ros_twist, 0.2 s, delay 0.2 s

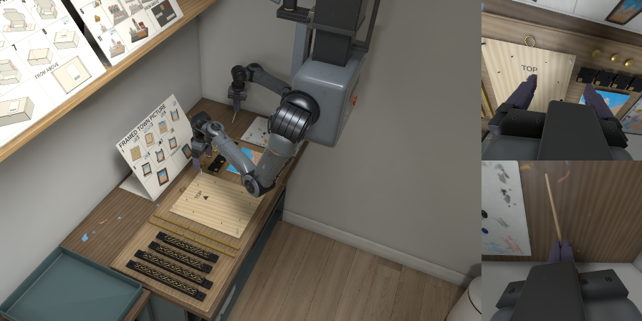R 528 -408 82, 4 0 -100, 97 25 4, 5. L 464 68 132, 0 0 -100, 0 -100 0, 94. Base. Camera -240 1229 1370, 30 -67 -68, -90 -43 2

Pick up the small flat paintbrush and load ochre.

right_twist: {linear: {x: -0.067, y: 0.037, z: 0.004}, angular: {x: 0.11, y: -0.31, z: -0.62}}
right_gripper: {position: 0.000}
left_twist: {linear: {x: -0.004, y: 0.016, z: -0.016}, angular: {x: 0.00, y: 0.00, z: 0.00}}
left_gripper: {position: 0.094}
cmd_vel: {linear: {x: 0.000, y: 0.000}, angular: {z: 0.00}}
